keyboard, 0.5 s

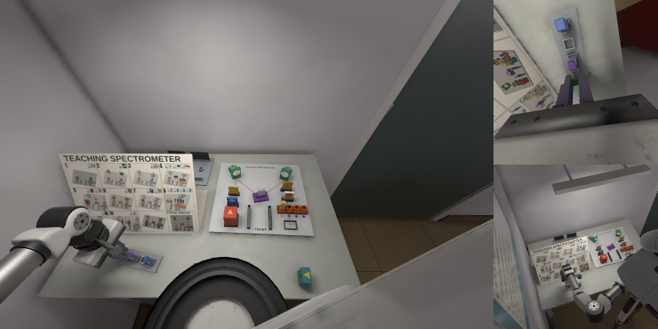R -391 591 165, 1 100 0, -19 0 -98, 12. Base. Head -20 48. Camera 654, 0 74 67, 100 0 0

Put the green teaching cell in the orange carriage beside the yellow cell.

> d27 r81 w12 q1 x4
